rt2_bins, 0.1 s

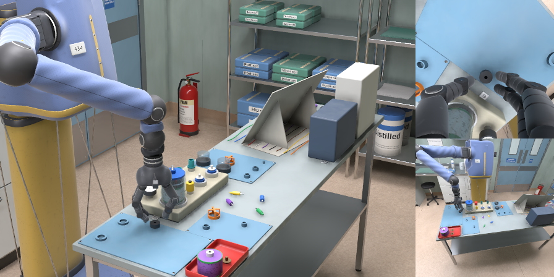R 676 -335 16, 0 0 -100, -82 -57 0, 41, tips 0 -33 176, 15 31 178, -15 31 178. Base. Camera 1766 -1876 1052, -46 80 -38, 87 50 0

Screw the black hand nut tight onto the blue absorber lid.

0 128 128 123 128 128 128 186 128 128 128 128 128 128 128 128 128 128 128 128
